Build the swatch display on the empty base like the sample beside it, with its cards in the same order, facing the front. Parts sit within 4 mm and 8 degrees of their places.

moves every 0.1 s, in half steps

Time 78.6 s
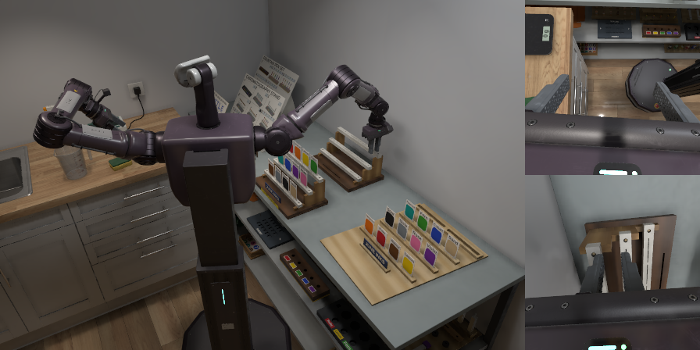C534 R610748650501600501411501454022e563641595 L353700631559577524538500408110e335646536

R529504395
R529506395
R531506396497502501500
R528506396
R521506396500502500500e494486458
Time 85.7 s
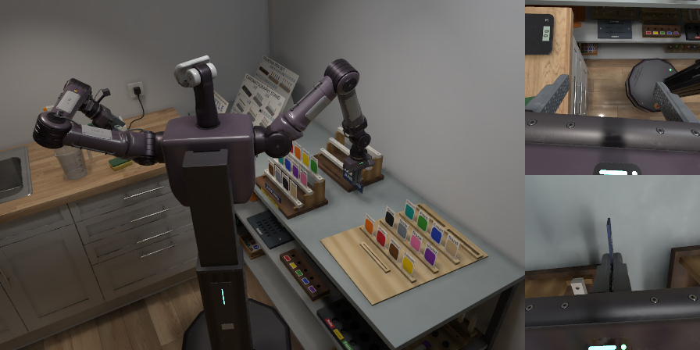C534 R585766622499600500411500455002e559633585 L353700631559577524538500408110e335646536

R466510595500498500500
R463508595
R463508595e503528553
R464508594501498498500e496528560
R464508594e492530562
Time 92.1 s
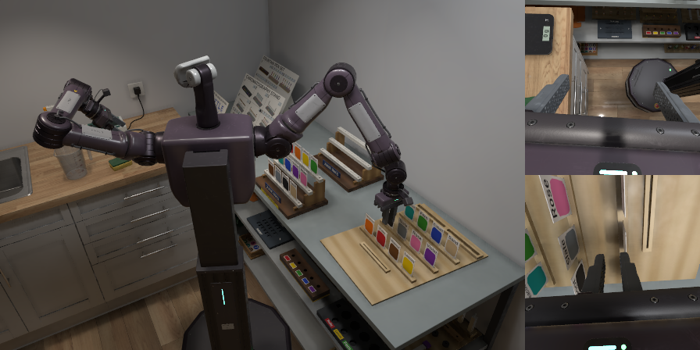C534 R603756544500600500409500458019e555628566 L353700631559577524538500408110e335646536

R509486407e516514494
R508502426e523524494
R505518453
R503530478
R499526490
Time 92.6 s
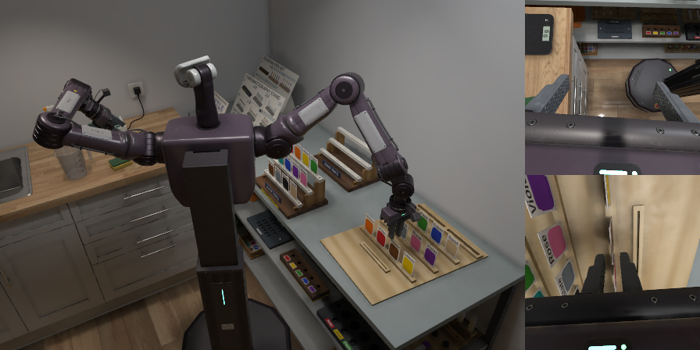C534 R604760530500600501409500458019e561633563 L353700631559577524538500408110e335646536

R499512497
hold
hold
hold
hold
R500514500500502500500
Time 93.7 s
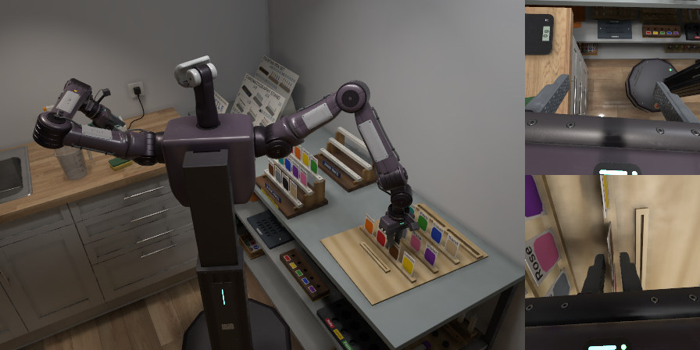C534 R604769530500600500409500459019e565639561 L353700631559577524538500408110e335646536

R500498500
R500498500500500500481
hold
hold
hold
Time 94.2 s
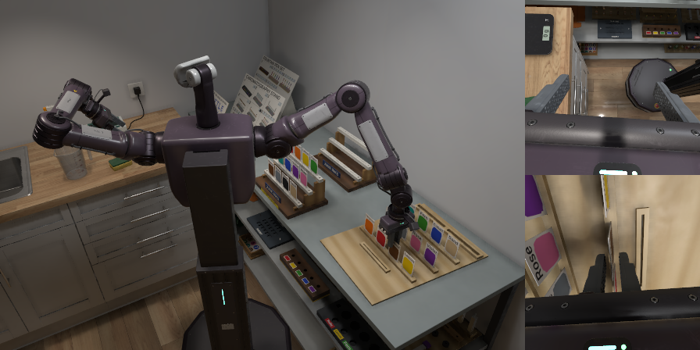C534 R604769530500600500409500459010e565640561 L353700631559577524538500408110e335646536

hold
hold
R498496499
R498478499
R502460504
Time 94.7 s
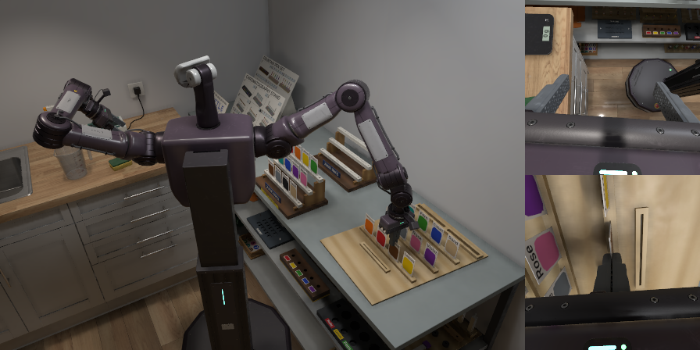C534 R604767530500600500409500459000e564638561 L353700631559577524538500408110e335646536

R517458528
R532468557
R536482579499500502500
R532492593499498502500
R508496599
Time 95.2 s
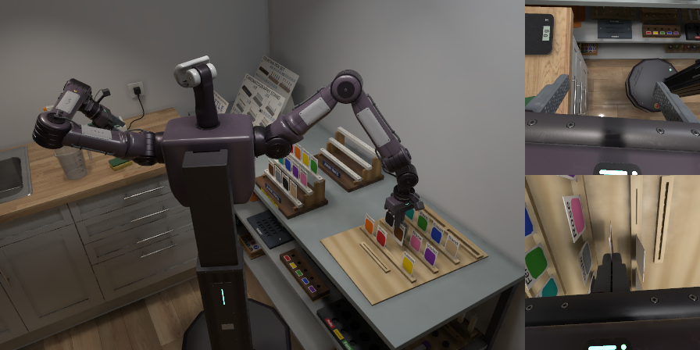C534 R612760547499600500409499458000e561633568 L353700631559577524538500408110e335646536

R486496601
R471496598500498500500
R463496595501498503500e481482533
R461496594
R463496595
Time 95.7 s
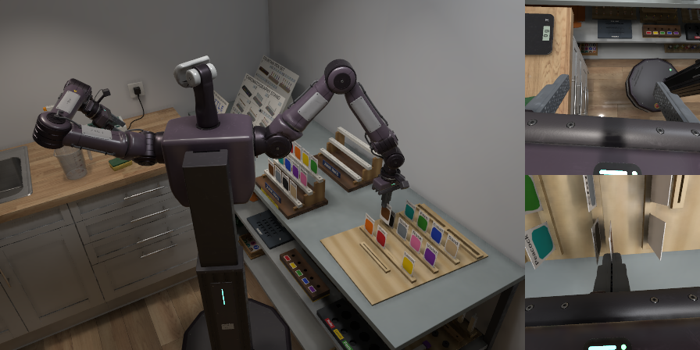C534 R604759574498600499410498457000e556628576 L353700631559577524538500408110e335646536

R465494597
R466494595499498502500
R466494595
R467494596e502500501
R467492596502498501500e515510481
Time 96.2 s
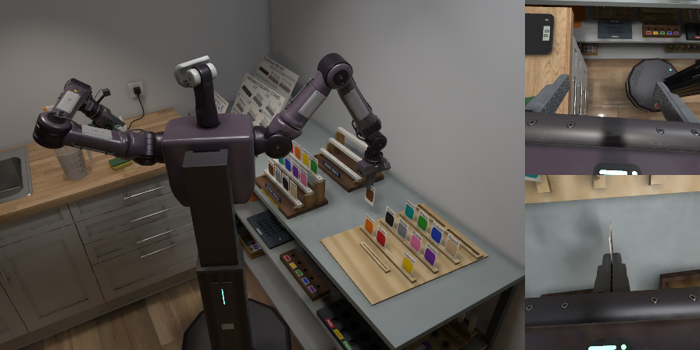C534 R595757602498600498410497457000e553626580 L353700632559577524538500408110e335646536

R468490594e527520474
R470490595e534530484
R471490598499500502500e528530512
R471488598499498502500e516524537
R471488598e508518549
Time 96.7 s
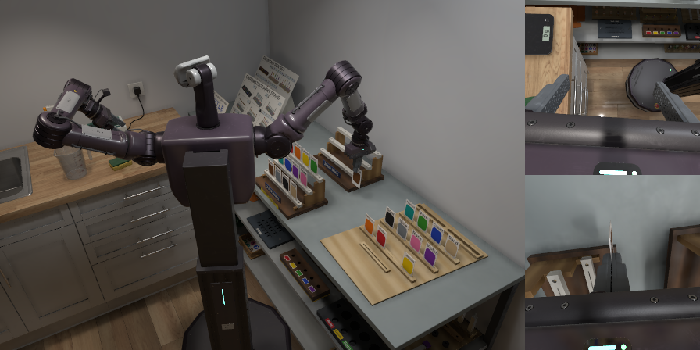C534 R586755629497600498411496455000e560633581 L353700631559577524538500408110e335646536

R471488598e504518555
R470488595e500518562
R472486597501498503500e493518565
R472486597e487518570
R472488597e481520572
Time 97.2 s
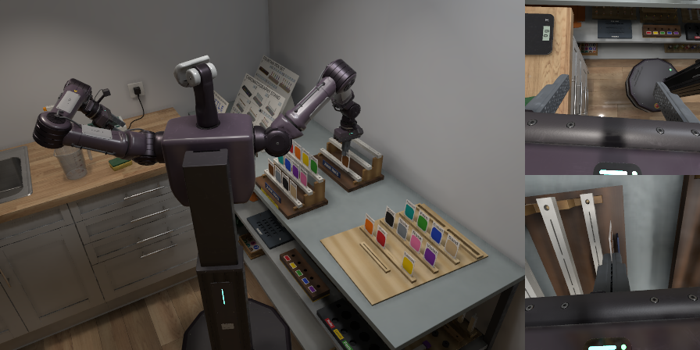C534 R578751657495600498411495455000e559637598 L353700631559577524538500408110e335646536

R471486598e483528568
R471486598500498500500e481532569
R472486597e474536572
R472488597502498501500
R472490592
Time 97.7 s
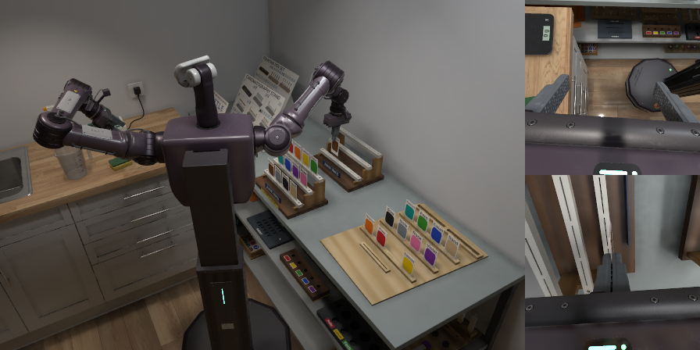C534 R570748685495600497412494454000e552646617 L353700632559577524538500408110e335646535

R476504575
R483520551
R492530526
R499530509502500501500
R503518499
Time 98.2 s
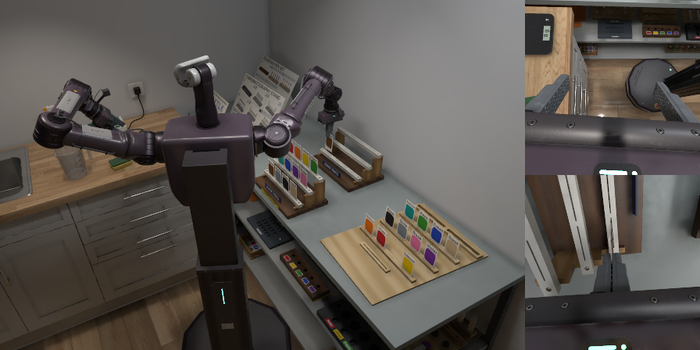C534 R566754698495600497412494453000e545654628 L353700632559577524538500408110e335646535

R502506497500500500500
hold
hold
hold
hold
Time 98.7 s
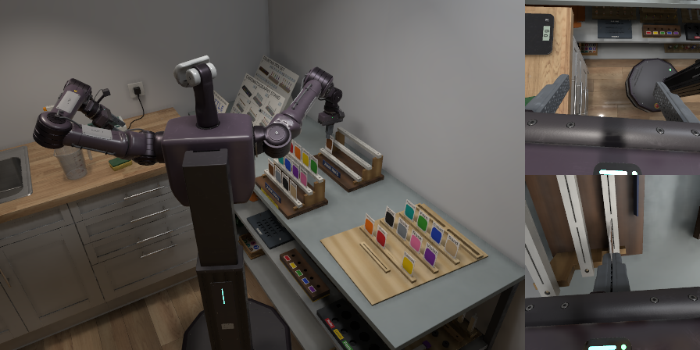C534 R566755698495600497412494453000e545655629 L353700632559577524538500408110e335646535

hold
R501496496
hold
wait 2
R498502499
R497506498
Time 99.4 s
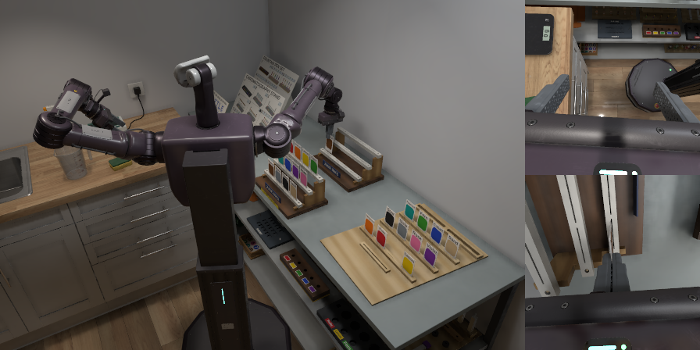C534 R566755698495600497412494453000e545655628 L353700631559577524538500408110e335646535

R497508498
R499508497
R499510497
R499510497
R501508496
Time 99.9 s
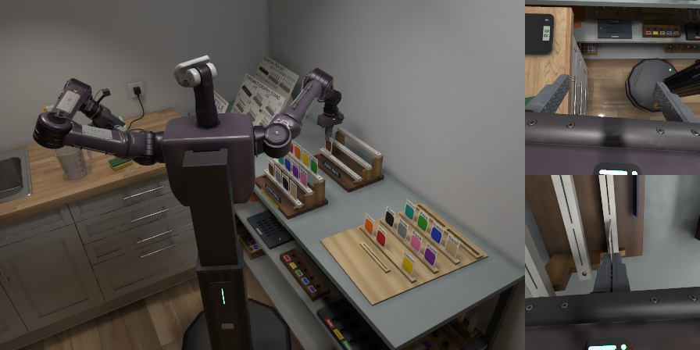C534 R566758698495600497412494453000e546656629 L353700631559577524538500408110e335646535

R499508497
R499508497
R498508496
R498508496
R499508497
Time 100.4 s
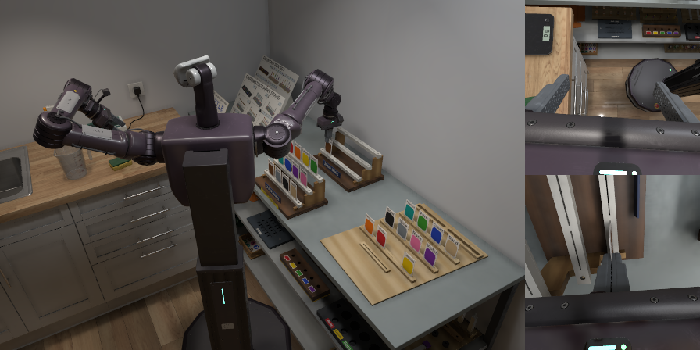C534 R565760698495600497412494453000e546657629 L353700631559577524538500408110e335646535

R499508497
hold
hold
hold
R501500498
hold
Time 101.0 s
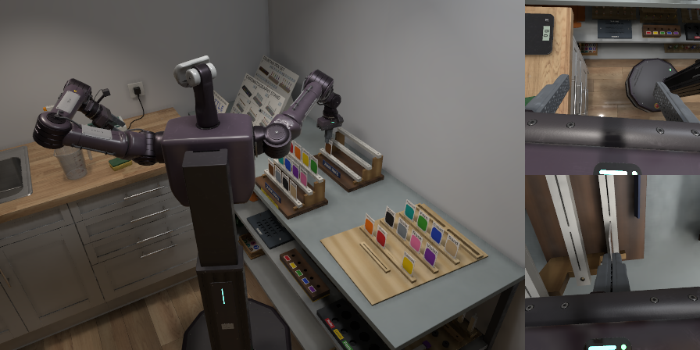C534 R565761698495600497412494453000e546658630 L353700631559577524538500408110e335646535

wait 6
R501498498500500500520
hold
hold
hold
hold
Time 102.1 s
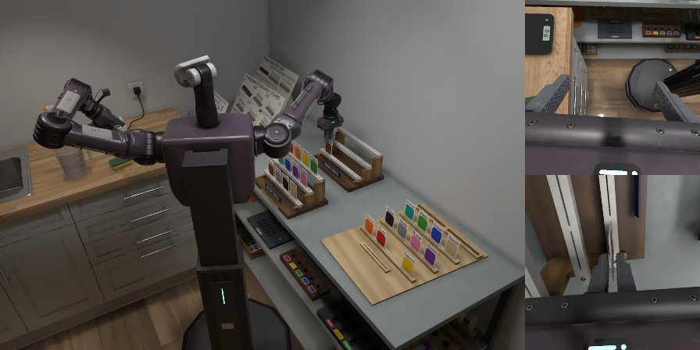C534 R565761698495600497412494453017e546658630 L353700632559577524538500408110e335646535

hold
R499496497
R499480497
R503462492
R512456467
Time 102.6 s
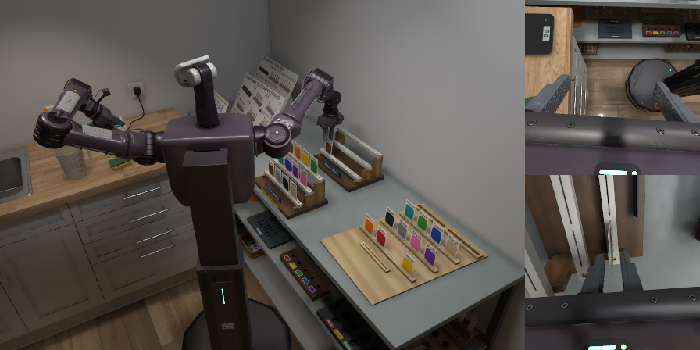C534 R566757698495600497412494453020e546655628 L353700632559577524538500408110e335646535

R525460437
R534476412
R540492400501502498500
R541500395
R538502396
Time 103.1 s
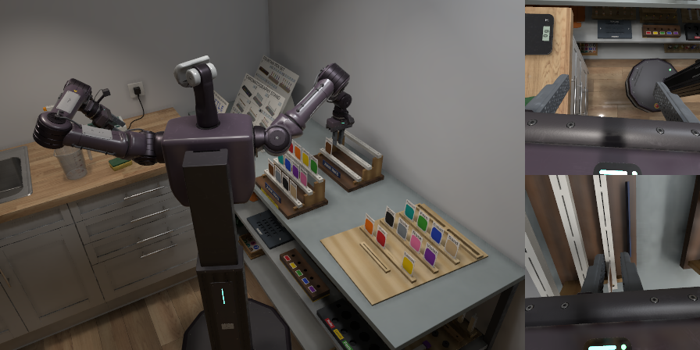C534 R575751675496600498411495454020e558645609 L353700631559577524538500408110e335646535

R535502396e532482423
R535500396498502499500e525482423
R538498396499502497500e520486422
R538500396e513486422
R536500395500502500500e503482427
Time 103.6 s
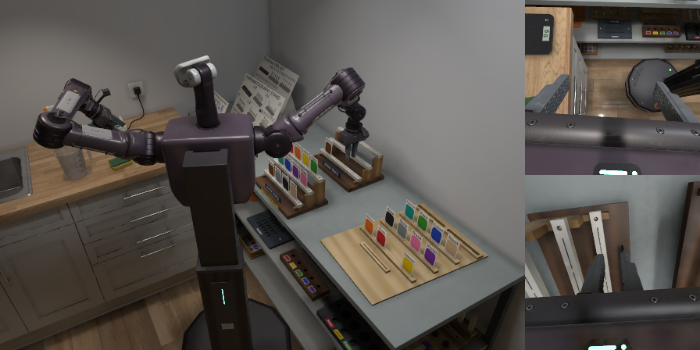C534 R585752646496600498411496455020e565641586 L353700631559577524538500408110e335646536

R538500396e494478433
R539500394499502497500e489476440
R538500393e484476444
R536500395e482478452
R536500395500502500500e481480456
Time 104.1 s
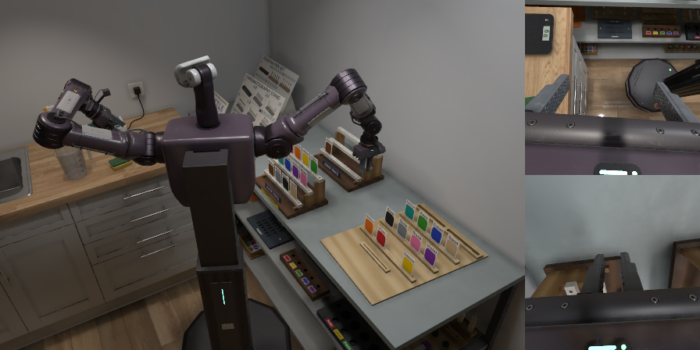C534 R596752617497600499410497456020e562635568 L353700631559577524538500408110e335646536

R538500396501502498500e481482461
R538500396
R538500396499502497500
R538500396
R538500396
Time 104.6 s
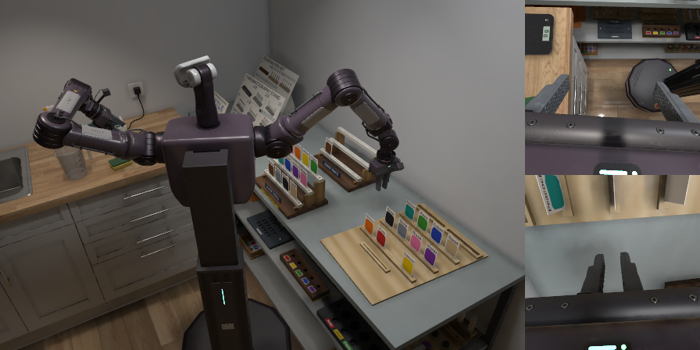C534 R606753589499600499410499457020e557631558 L353700631559577524538500408110e335646536

R538500396500502500500
R538500396501502498500
R537502397
R530512415
R522524435498502499500
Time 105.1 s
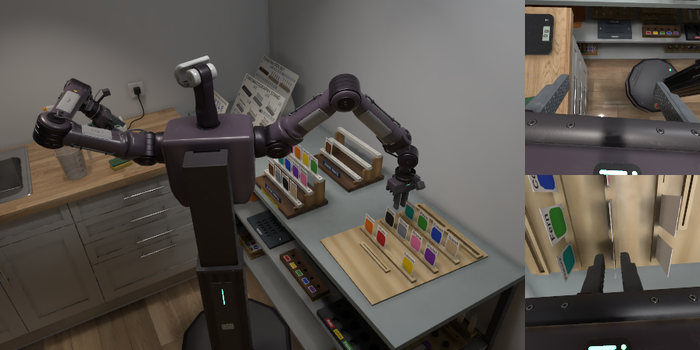C534 R616754561499600500409499458020e557633552 L353700631559577524538500408110e335646536

R513532463
R506534484
R501522496
R499506497501500498500
hold
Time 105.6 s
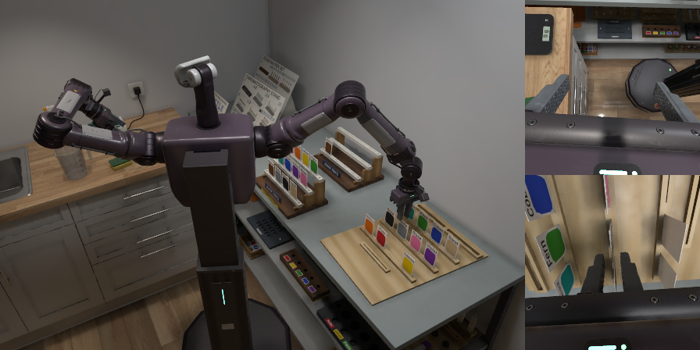C534 R619761556500600500409500459020e561637551 L353700631559577524538500408110e335646536

hold
hold
hold
R499500502
hold
hold
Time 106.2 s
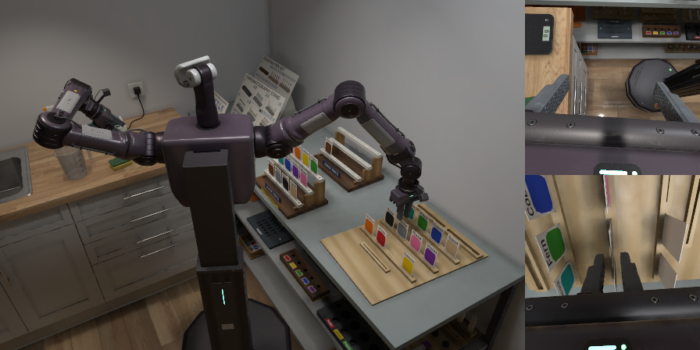C534 R618761557500600500409500459020e561637551 L353700631559577524538500408110e335646536

hold
R498516499
R497530501
R500536500
R501532498
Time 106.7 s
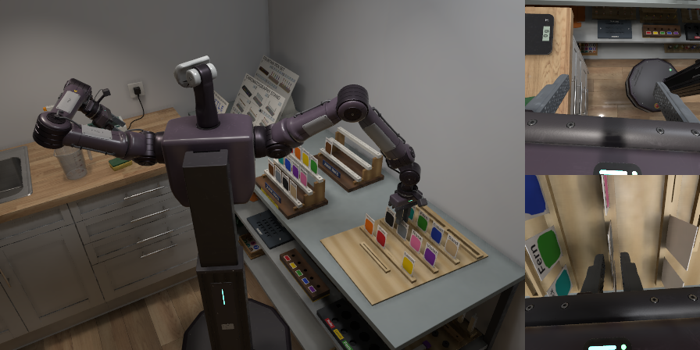C534 R618767557500600500409500459020e563641551 L353700631559577524538500408110e335646536

R498518499
R498506499
R498500499500500500500
R498498499500500500480
hold
hold
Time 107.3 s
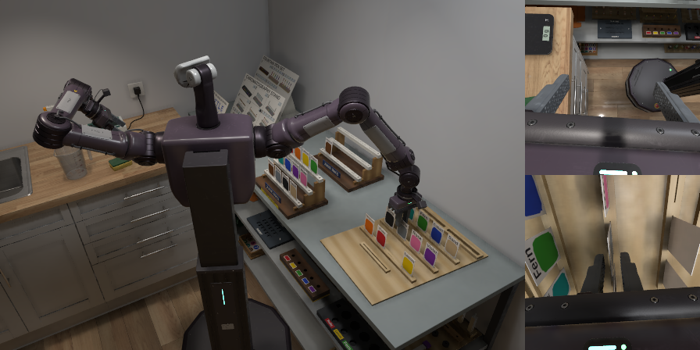C534 R618769557500600500409500459020e565642551 L353700631559577524538500408110e335646536

hold
hold
hold
R498494499
R498476499
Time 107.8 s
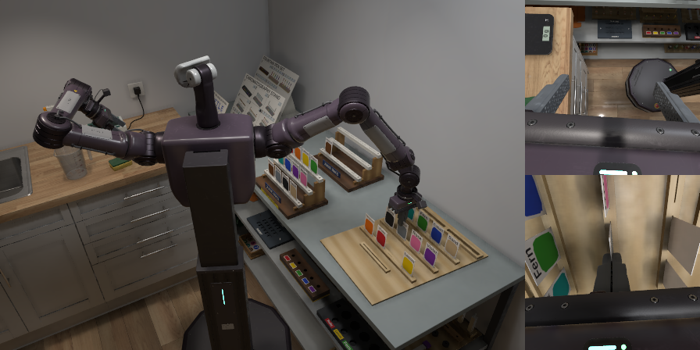C534 R618768557500600500409500459000e564642551 L353700631559577524538500408110e335646536

R502456501
R512440518
R522436539
R519454565499498502500
R508476589
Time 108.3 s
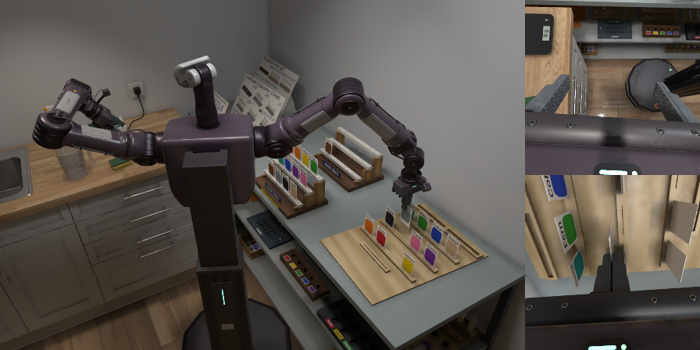C534 R622755565500600500409500458000e561636554 L353700631559577524538500408110e335646536

R488484598
R472482597499500502500e496486528
R463480595499498502500e494486530
R459480595e497490527
R459482595502498501500e499494523
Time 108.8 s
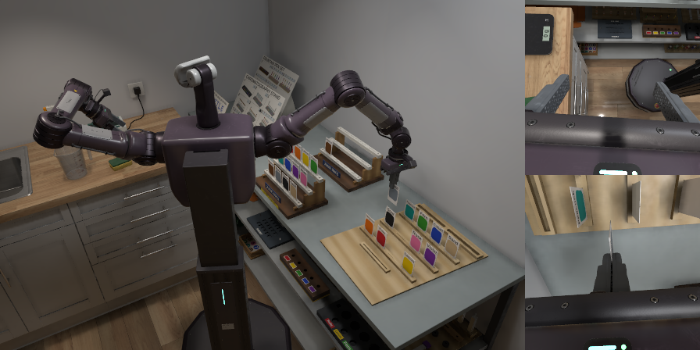C534 R615750593499600499410498457000e560633562 L353700632559577524538500408110e335646536

R461484594
R461486594501498503500
R461486594
R460488593
R457490594499498502500
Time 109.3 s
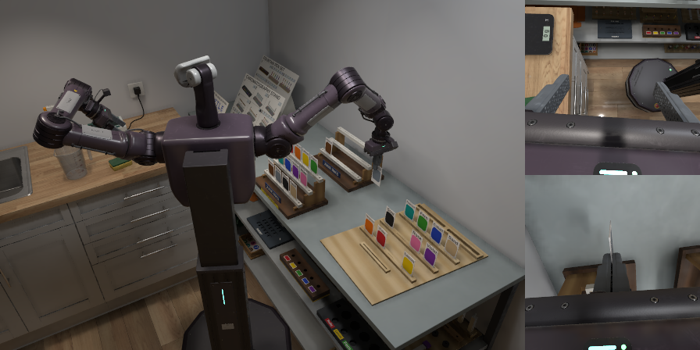C534 R604746620497600499410497456000e562634571 L353700632559577524538500408110e335646536

R457490594e505510554
R457492594e503510557
R457492594502498501500e502512559
R455494593e497514563
R455494593501498503500
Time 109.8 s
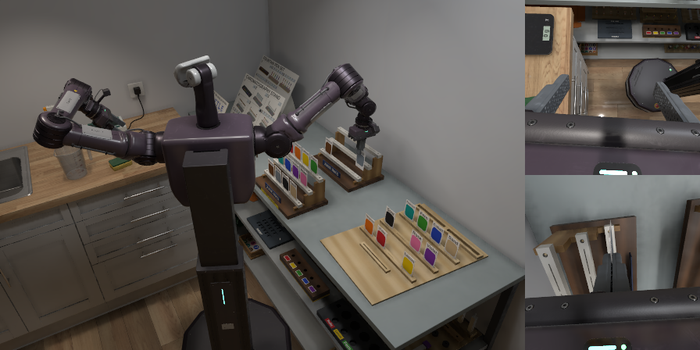C534 R591744647496600498411496455000e562637587 L353700632559577524538500408110e335646536

R455492593
R456494595
R454496594
R455500593500498500500
R458508585501498503500
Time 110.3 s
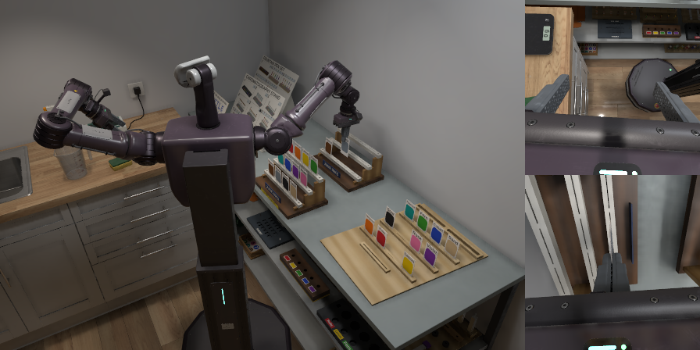C534 R579744674495600497412495454000e556642608 L353700632559577524538500408110e335646536

R467526564
R481542540
R492546519
R499540504
R501522498
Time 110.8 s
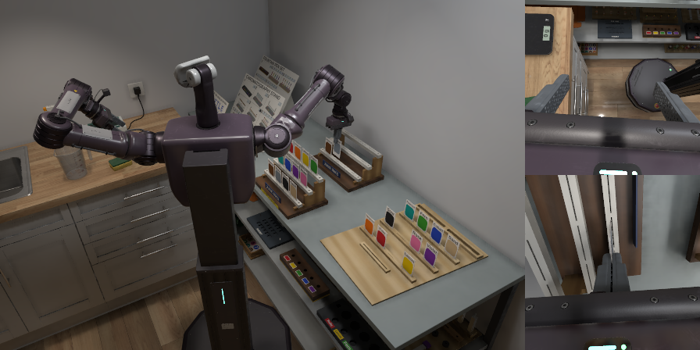C534 R574754684494600497412493453000e554650618 L353700631559577524538500408110e335646535

R499506497
hold
R499498497
hold
hold
R502498497
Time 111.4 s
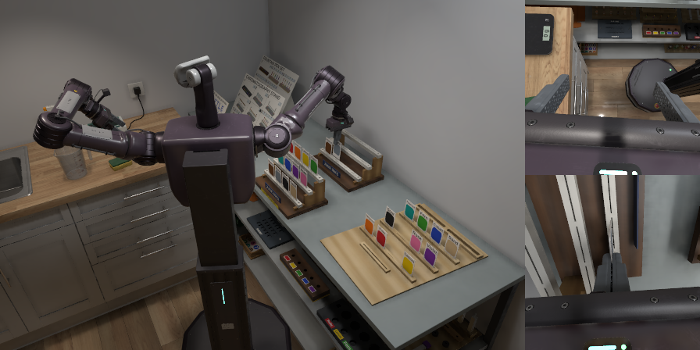C534 R574755684494600497412494453000e554650618 L353700631559577524538500408110e335646535

hold
R501498496
hold
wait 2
R499500497
R497504498498498499500
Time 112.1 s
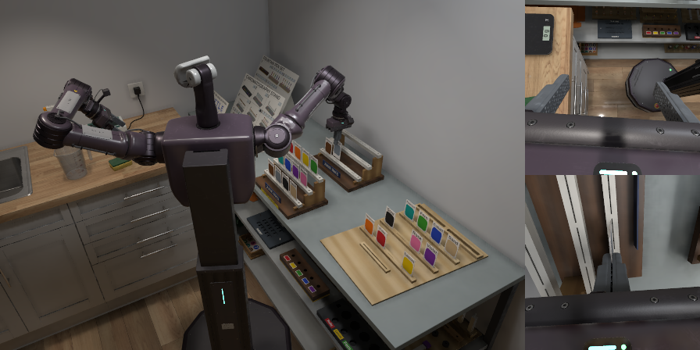C534 R574755684494600497412494453000e554650618 L353700631559577524538500408110e335646535

R495506497
R495508497500500500500
R498508496
R499508497
R499508497
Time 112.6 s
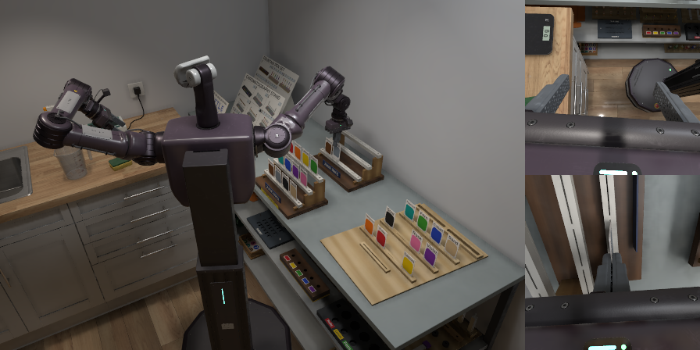C534 R573758684495600497412494453000e554651619 L353700631559577524538500408110e335646535

R499508497
R498508499
R497508498
R498508496
R498508496
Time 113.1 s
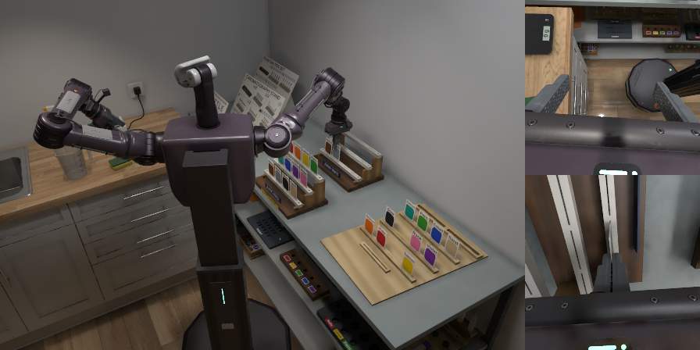C534 R573760684495600497412494453000e554653619 L353700632559577524538500408110e335646535

R498508496
hold
hold
hold
R501500498500500500500
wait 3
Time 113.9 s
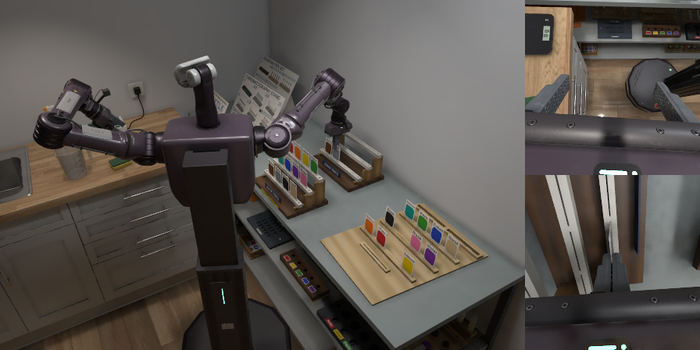C534 R573761684495600497412494453000e555653619 L353700631559577524538500408110e335646536

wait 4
R499498497500500500520
hold
hold
hold
R501498498
hold
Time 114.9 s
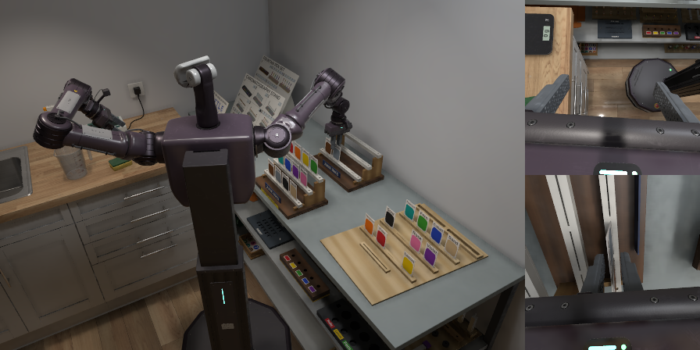C534 R573761684495600497412494453020e555653619 L353700631559577524538500408110e335646535

hold
R499484497
R501466496
R508452477
R518450452
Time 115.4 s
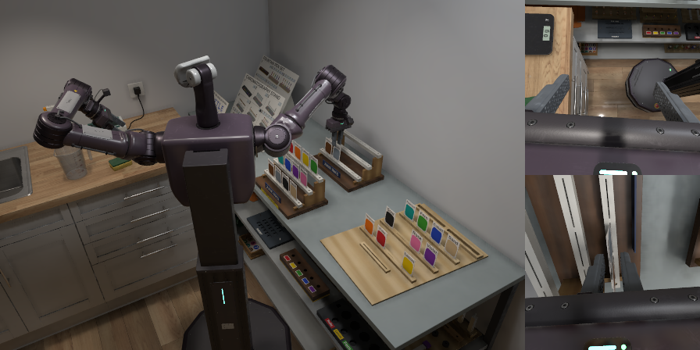C534 R574753681495600497412494453020e555649616 L353700632559577524538500408110e335646535

R527466427500502500500
R532488408
R535500401501502498500
R535504401e527486424
R532504401
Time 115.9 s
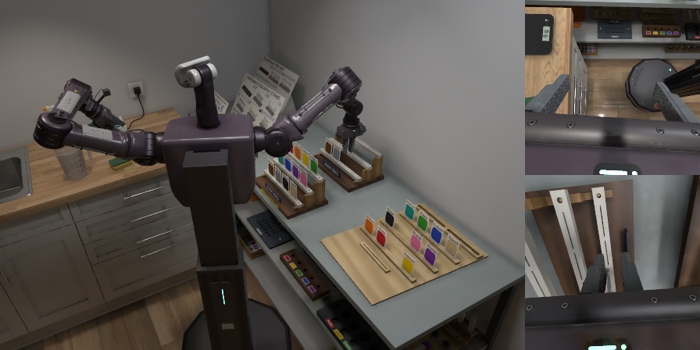C534 R583751656496600498411496454020e564643595 L353700631559577524538500408110e335646536

R529500402498502499500
R530500400499502497500
R533500400e498480434
R533500400501502498500e488476442
R533502400
